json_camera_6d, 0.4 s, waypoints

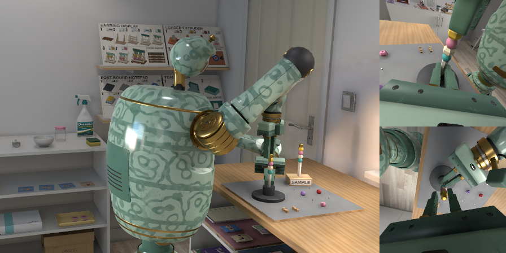R 283 99 1750, -3 98 20, 62 -13 77, 24. L 287 196 1768, -15 51 -84, -99 -6 14, 11. Base. Camera 590, 3 -98 -19
{"right": {"position": [0.283, 0.099, 1.750], "rotation": [-0.786, -0.147, 0.601, 0.618, -0.134, 0.775], "gripper": 0.024}, "left": {"position": [0.287, 0.196, 1.768], "rotation": [-0.018, -0.856, -0.517, -0.988, -0.063, 0.138], "gripper": 0.011}, "base": [0.000, 0.000, 0.000]}

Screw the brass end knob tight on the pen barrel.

{"right": {"position": [0.285, 0.099, 1.748], "rotation": [-0.984, 0.000, -0.179, -0.175, -0.203, 0.963], "gripper": 0.024}, "left": {"position": [0.288, 0.196, 1.768], "rotation": [-0.010, -0.856, -0.516, -0.989, -0.069, 0.133], "gripper": 0.000}, "base": [0.000, 0.001, 0.000]}
